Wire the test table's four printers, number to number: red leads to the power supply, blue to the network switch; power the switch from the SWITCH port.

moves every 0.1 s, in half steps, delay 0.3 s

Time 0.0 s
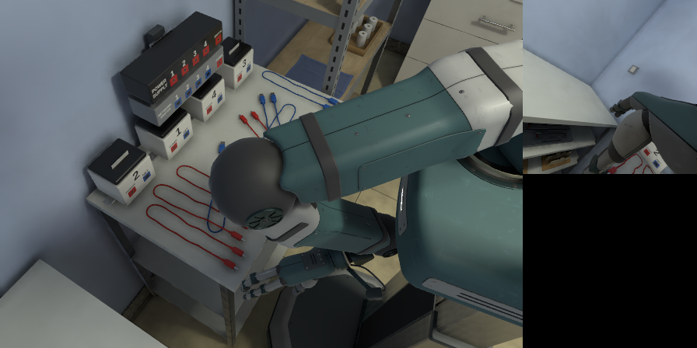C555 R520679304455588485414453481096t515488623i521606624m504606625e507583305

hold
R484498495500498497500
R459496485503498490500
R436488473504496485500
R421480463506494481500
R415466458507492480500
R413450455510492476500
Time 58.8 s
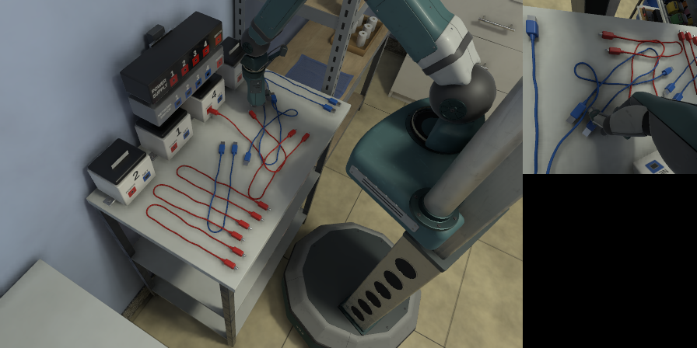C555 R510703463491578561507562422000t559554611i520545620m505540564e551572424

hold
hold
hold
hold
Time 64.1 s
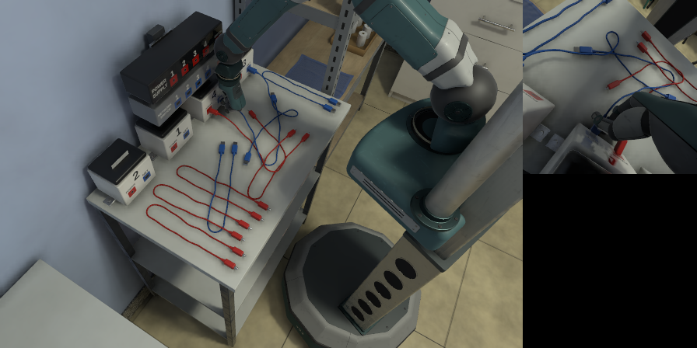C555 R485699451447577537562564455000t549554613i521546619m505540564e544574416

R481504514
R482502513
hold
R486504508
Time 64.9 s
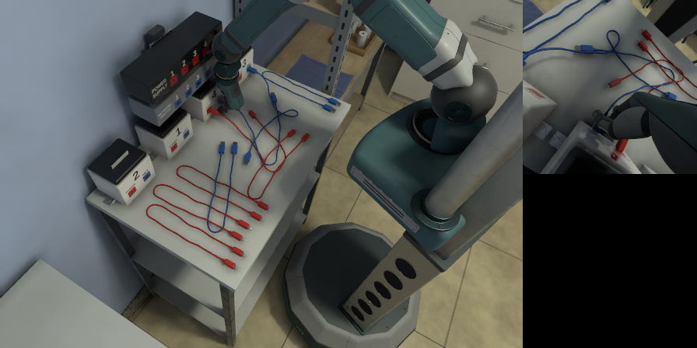C555 R484699451447577537562564455000t549557612i521547619m505540564e543575416

hold
hold
hold
Rt495500502
hold
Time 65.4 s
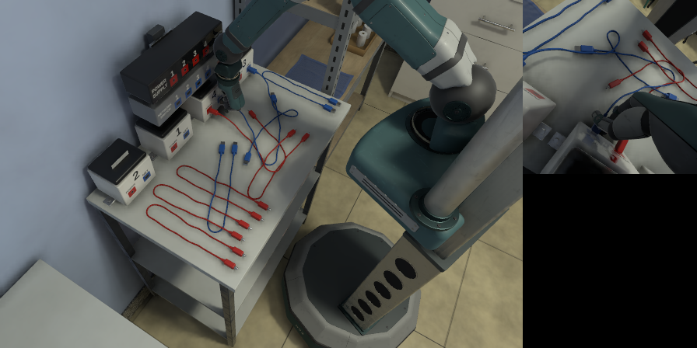C555 R484699451447576537562565455000t549555612i521546619m505540564e544574416

hold
Rt492502502
Rt483508499
Rt481508500
hold
Rt486508499
Rt488506500
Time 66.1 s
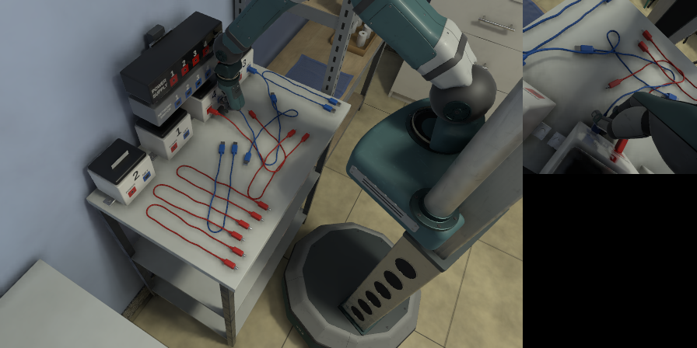C555 R484699451447576537562565455000t550555612i521546619m505540564e544574416

Rt489504501
Rt490502502
R498500501t490500502
Rt491498503
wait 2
R492500506
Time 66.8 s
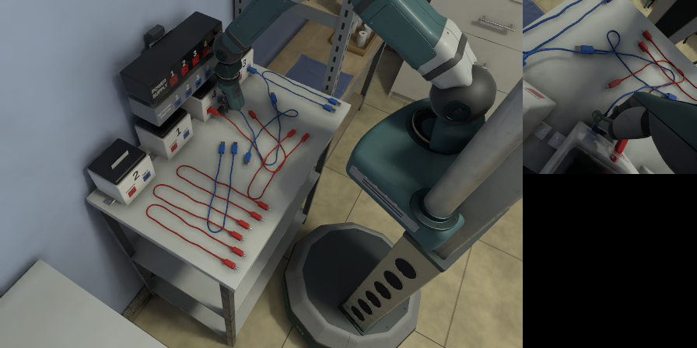C555 R484699451447576537562565455000t549555612i521546619m505540564e544574416

R485500511
R483502510
R481502511501500502500
R481506511
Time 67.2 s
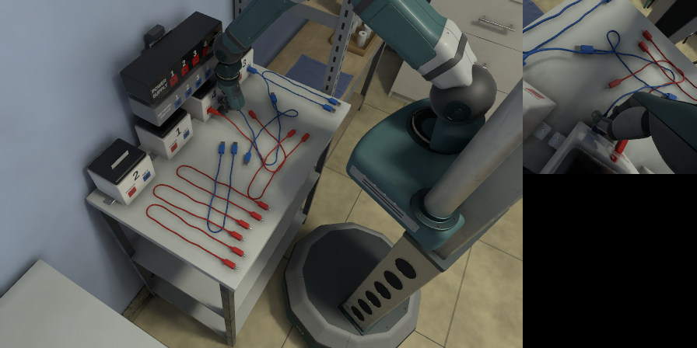C555 R484699451447576537562564455000t550555612i521545619m505540564e544575416

R484508512
R485502511
R487500509
hold
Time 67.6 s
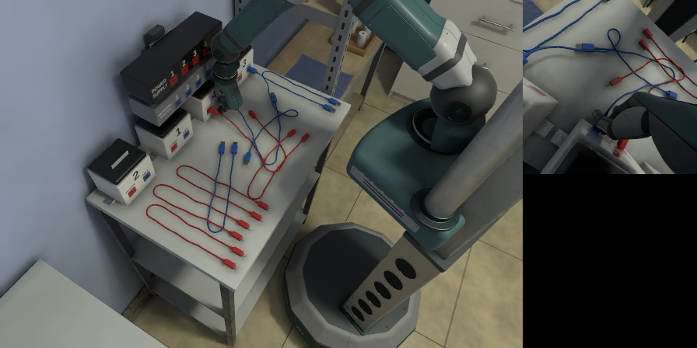C555 R483700452447576537561565455000t550557611i521546618m505540564e543576416

R489504508
R495502504
R500500500
R502500499
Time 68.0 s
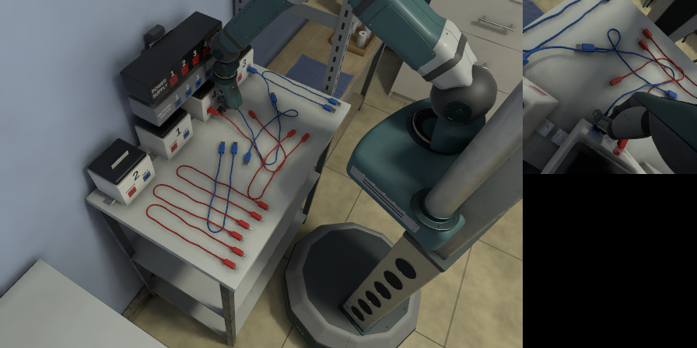C555 R483699452447576537561565454000t550557610i521546619m505540564e543576416

hold
R500498500
hold
hold
